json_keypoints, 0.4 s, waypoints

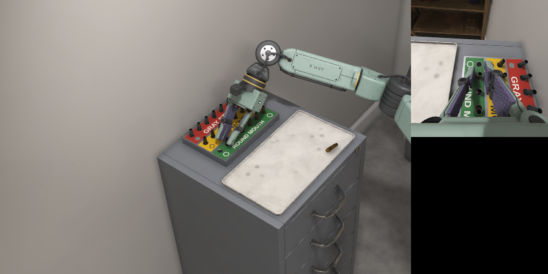R 813 61 832, 4 72 -69, 100 0 6, 19. Base. Camera -59 950 1998, 54 -50 -68, -74 -66 -10
{"arm": {"points": [808.8, -25.8, 915.1, 793.8, 60.4, 830.7, 832.9, 60.6, 833.0]}, "base": [0.0, 0.0, 0.000]}

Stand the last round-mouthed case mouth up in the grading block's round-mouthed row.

{"arm": {"points": [807.6, -24.8, 926.2, 793.7, 60.6, 840.7, 832.9, 60.3, 843.2]}, "base": [-0.1, 0.0, 0.000]}
